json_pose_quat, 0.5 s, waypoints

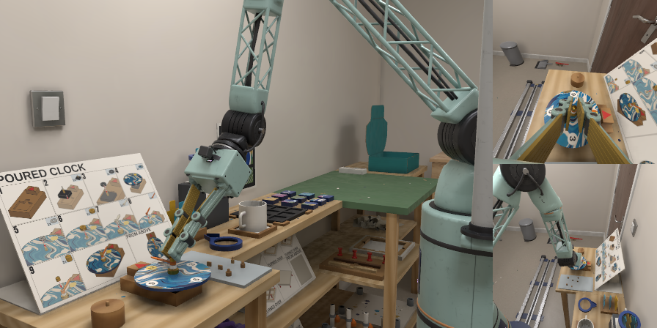R 529 536 904, 6 71 -70, 100 -9 0, 12. Camera -109 1240 1212, 54 -83 -14, -84 -54 -1
{"arm": {"position": [0.529, 0.536, 0.904], "rotation": [0.260, -0.682, -0.621, -0.284], "gripper": 0.012}}

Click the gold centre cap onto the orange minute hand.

{"arm": {"position": [0.529, 0.536, 0.903], "rotation": [0.260, -0.683, -0.622, -0.283], "gripper": 0.025}}
